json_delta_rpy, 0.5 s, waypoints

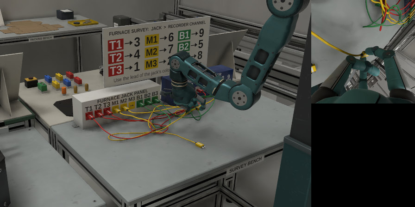R 420 27 93, 5 -69 -72, -5 -72 69, 25, tips 0 30 106, 13 8 149, -16 9 151. Base. Camera -703 1017 730, 76 -53 -39, -56 -82 3

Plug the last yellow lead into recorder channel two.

{"arm": {"position": {"x": 55.2, "y": -57.4, "z": 4.2}, "rotation": {"roll": -3.2, "pitch": 1.2, "yaw": 41.4}, "grip": 0.07, "thumb": {"thumb_x": 0.0, "thumb_y": 0.3, "thumb_z": -0.2}, "index": {"index_x": -14.0, "index_y": -8.0, "index_z": -8.1}, "middle": {"middle_x": 15.1, "middle_y": -9.0, "middle_z": -8.9}}}
